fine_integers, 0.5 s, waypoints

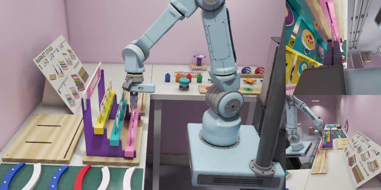R 407 57 971, 3 26 -97, -100 -1 -3, 1. Base. Camera 308 1057 1498, 6 -90 -44, -100 -6 0
40694,5709,97082,-20791,20594,2434,79,0,0,0

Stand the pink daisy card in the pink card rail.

40929,8170,96243,-20781,20560,2454,0,1,13,0
